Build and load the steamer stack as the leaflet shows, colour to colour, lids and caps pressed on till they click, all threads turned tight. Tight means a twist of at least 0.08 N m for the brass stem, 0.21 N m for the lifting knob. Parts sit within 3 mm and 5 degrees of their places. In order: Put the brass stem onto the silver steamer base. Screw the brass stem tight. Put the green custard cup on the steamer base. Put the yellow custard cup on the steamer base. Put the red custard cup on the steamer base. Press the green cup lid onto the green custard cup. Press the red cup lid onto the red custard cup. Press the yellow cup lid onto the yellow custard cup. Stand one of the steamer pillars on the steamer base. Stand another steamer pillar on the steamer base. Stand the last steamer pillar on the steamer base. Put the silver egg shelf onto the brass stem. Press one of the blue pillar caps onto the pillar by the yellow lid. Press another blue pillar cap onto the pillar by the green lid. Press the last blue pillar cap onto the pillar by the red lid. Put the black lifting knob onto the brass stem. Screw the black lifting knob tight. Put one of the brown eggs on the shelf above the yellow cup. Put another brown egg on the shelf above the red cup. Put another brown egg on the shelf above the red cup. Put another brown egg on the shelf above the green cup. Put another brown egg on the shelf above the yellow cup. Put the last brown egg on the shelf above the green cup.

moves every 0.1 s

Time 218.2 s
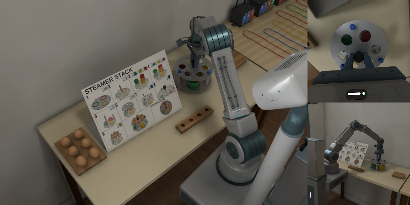C548 R549770554500600499475500597030e554671476

R501504502501566500500
R501504501501565500500
R501503501501565500500
R501502501501565499500
R500501501501556499500
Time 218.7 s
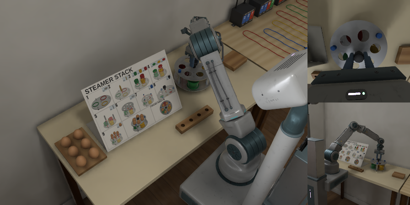C548 R549770554499600499576501565030e544675474

R500500501501543499500
R500500501501525499500
R500500500501511499500
hold
hold
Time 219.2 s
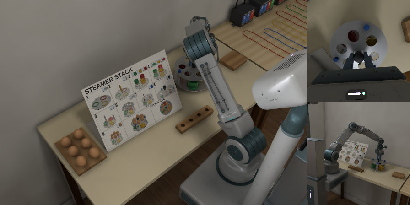C548 R550770554500600500596501529030e541676474

R501500501501500499512
hold
hold
hold
R500500499500499500500
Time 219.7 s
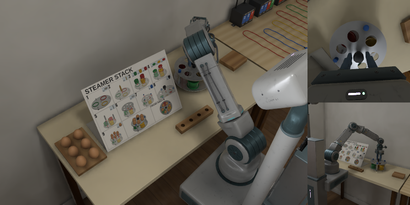C548 R550770554500600500596500529042e540676473

R500500499500490500500
R500500500499477500500
R500500500499460500500
R500500500499446499500
R500500500500438499500
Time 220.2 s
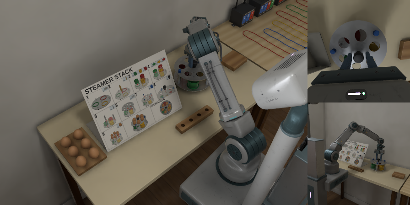C548 R550770554500600500570500571042e544674474

R500499500500435500500
R501500500499435500500
R501500500499435500500
R500500500499435499500
R500500500499435500500
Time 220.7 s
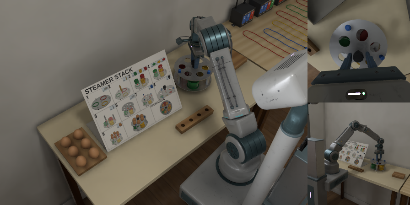C548 R550770554500600500466500594042e554671476

R500499500499435500500
R500500500500435500500
R500500500500435500500
R500500500499436499500
R500499500499436499500
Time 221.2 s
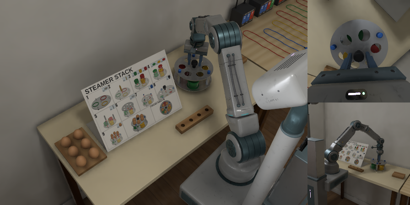C548 R550770554500600500401500511042e563669478

R500500500499435500500
R500500499499435500500
R501500500500435500500
R500500500500435500500
R500500500499435499500
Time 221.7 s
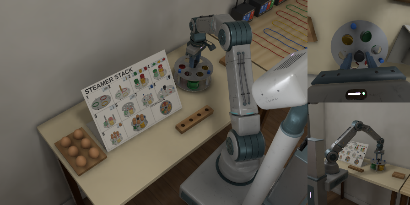C548 R550769554500600500447500415042e572669480

R500500500499435499500
R500500500499435500500
R500500499500436500500
R500500500500436500500
R499500500500435500500
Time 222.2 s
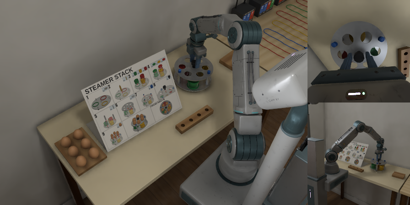C548 R549769554500600500554500416042e580670482

R501500500499435499500e521507506
R501500499499435499500
R500500500499436500500
R499500500499445500500
R500500500500458500500
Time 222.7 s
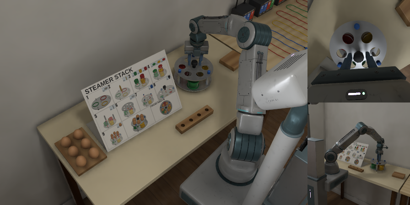C548 R550769554500600500600500508042e590674485

R500500500500476500500
R500500500500490500500
hold
hold
hold
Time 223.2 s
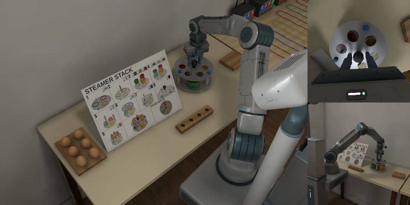C548 R549769554500600500596499529042e591674485

R500500500500500500460
R500500500500500500460
R501500500500500500490
R501500500500500500490
R501501500500505500490
R501502500500516500500
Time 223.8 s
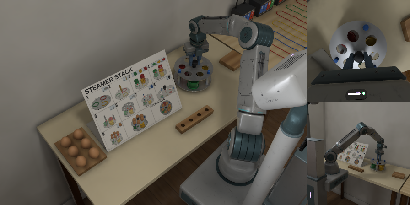C548 R549769554500600500597500525030e591674485

R501502500500531500500
R501503500500548501500
R500503500501559501500
R500503500501564500500
R500503500501565500500
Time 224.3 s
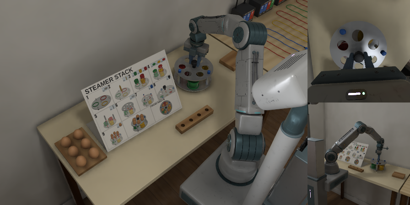C548 R550769554501600500581499441030e584672483

R500503500501565501500
R500503500501565501500
R500503501501565501500
R500503501502565500500
R500503501502565500500
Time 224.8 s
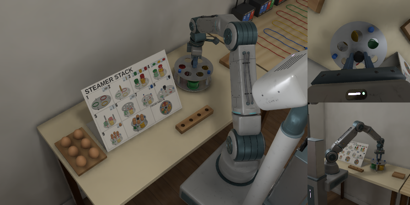C548 R550769553500600499483499401030e576670481

R500503502502565500500
R500503502502565500500
R500503502502565500500
R500503502502565499500
R500503502502565499500
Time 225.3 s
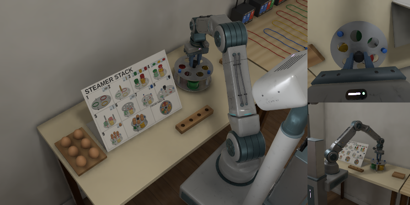C548 R549769553499600499404499471030e567669479

R500504502501565499500
R500504503501565499500
R500504503501565499500
R501504503501565499500
R501504502501565499500
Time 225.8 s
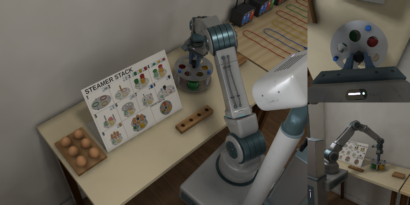C548 R549770553500600499431500572030e558670477

R501504502501566500500
R501504502501566500500
R501504502501564500500
R501504502501561500500
R501504501501556500500
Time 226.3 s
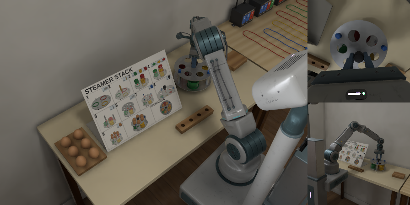C548 R549770554499600499531501595030e549673475

R501504501501546499500
R501504501501538499500
R501504501501534499500
R501504501501533499500
R501504501501533499500
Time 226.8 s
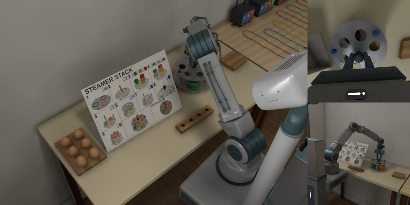C548 R549770554499600499582501558030e543676474

R501504500501531499500
R501504500501525499500
R500504500501518499500
hold
hold
